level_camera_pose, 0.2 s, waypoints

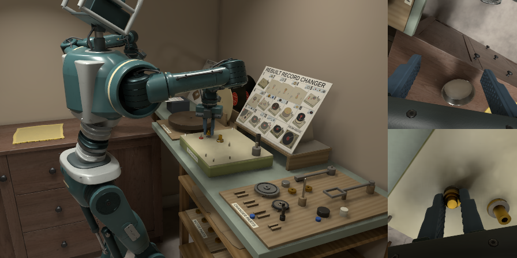R 72 504 1325, 0 100 0, 97 0 -26, 20. L -295 331 1560, 0 100 0, -80 0 -60, 80. Base. Camera 583, 0 35 94, 100 -1 0
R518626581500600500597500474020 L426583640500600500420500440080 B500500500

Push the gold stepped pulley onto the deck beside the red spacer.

R518627581500600500597500474000
